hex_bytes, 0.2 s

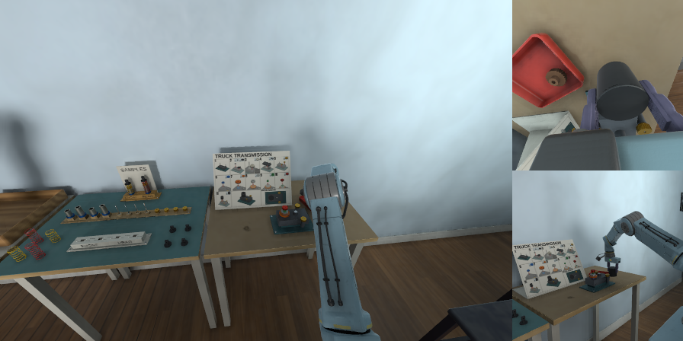R 312 616 692, 0 100 0, 11 0 -99, 53. Camera 1489, 0 51 86, 100 0 0

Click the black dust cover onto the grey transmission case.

64C80262A8037FE3ED629
